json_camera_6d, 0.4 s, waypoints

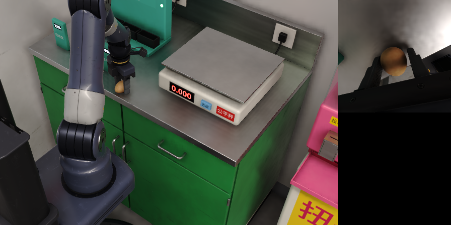R -172 -95 1563, -2 71 70, 61 56 -55, 47. Camera 1049, 2 -71 -70
{"arm": {"position": [-0.172, -0.095, 1.563], "rotation": [0.789, -0.419, 0.449, 0.614, 0.562, -0.555], "gripper": 0.047}}

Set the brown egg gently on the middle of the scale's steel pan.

{"arm": {"position": [-0.171, -0.094, 1.563], "rotation": [0.789, -0.418, 0.450, 0.614, 0.561, -0.556], "gripper": 0.038}}
